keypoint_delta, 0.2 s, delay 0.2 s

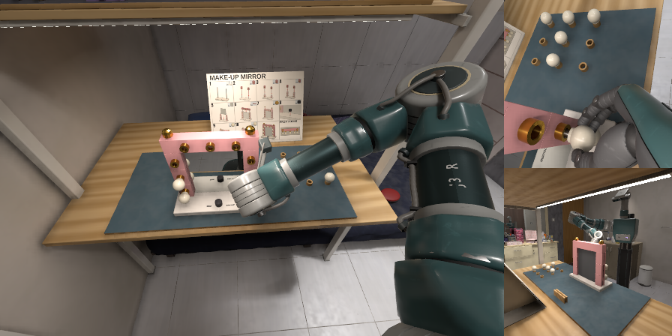R 3 461 395, -45 59 67, 86 49 15, 26, tips 15 23 124, 24 64 125, 6 65 125, -10 43 55, -22 41 51. Base. Head -17 45. Camera 592, 0 71 71, 100 0 0

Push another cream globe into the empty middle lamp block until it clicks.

R500500503512506502487492497t501514497i499494498m500494497r500500500l500500500 B500500500
